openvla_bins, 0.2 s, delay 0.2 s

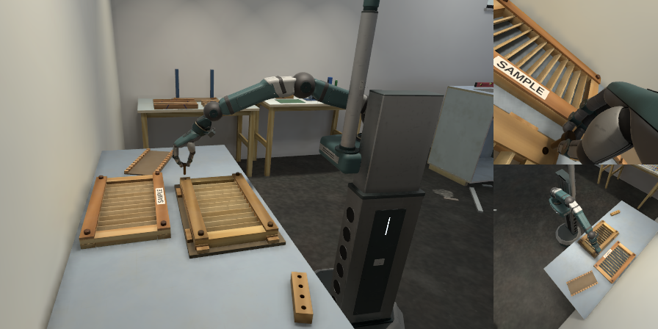R -247 -5 1312, -4 93 37, -99 1 -13, 9, tips 16 34 124, 24 58 125, 6 57 125. Base. Camera 617, 5 -93 -37

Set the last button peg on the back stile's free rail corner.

128 128 128 128 128 128 0 128 128 128 128 128 128 128 128 128 128 128 128
